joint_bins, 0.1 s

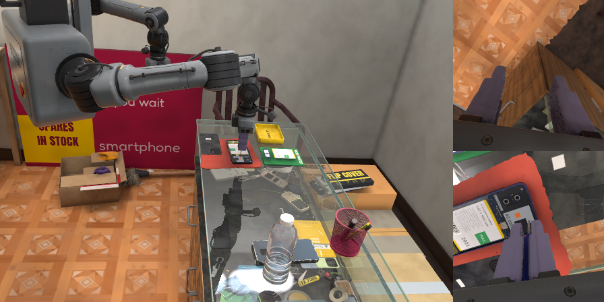R joints 110 40 -120 91 -73 15 -7, 537 -283 1031, 0 0 -100, -56 -83 0, 9. L joints 107 46 -106 107 -84 10 60, 472 251 1062, 0 0 -100, 100 0 0, 50. Torso joints 461. Base. Camera -260 -1246 1723, 52 69 -50, 82 -56 9

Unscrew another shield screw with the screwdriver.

128 127 128 126 128 129 172 0 128 128 128 128 128 128 128 136 128 128 128 128
